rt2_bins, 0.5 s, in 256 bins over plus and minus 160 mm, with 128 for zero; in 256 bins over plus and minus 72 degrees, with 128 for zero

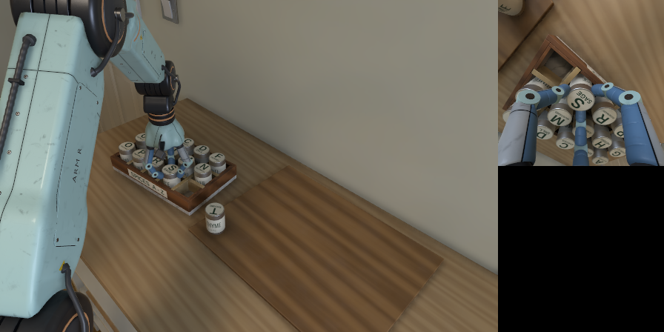R 453 299 80, 1 0 -100, -22 98 0, 38, tips 0 -27 146, 22 13 146, -24 14 146. Base. Camera -14 -304 678, 63 47 -62, 61 -79 1

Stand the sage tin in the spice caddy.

0 128 128 125 128 128 128 172 128 112 133 147 139 136 109 139 136 128 128 128
